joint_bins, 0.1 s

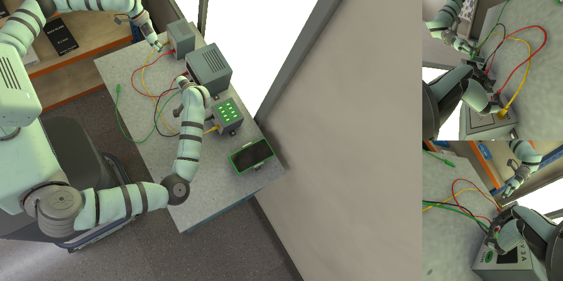R joints 75 32 -52 78 106 -66 -25, 576 33 885, 18 14 -97, 1 99 14, 0, tips 14 32 89, 17 45 91, 5 33 54. L joints 53 63 -35 90 120 -71 -53, 578 246 879, 37 -4 -93, 0 100 -4, 9, tips 14 -24 91, 14 -55 92, 5 -37 62. Torso joints 193. Base. Camera 311 -462 1971, 23 24 -94, 87 -48 9

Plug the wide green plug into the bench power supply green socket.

128 127 128 126 130 127 127 2 128 128 128 128 128 128 128 128 128 128 128 128 128 128 128 128 30 128 128 128 128 128 128 128 128 128 128 128 128 128
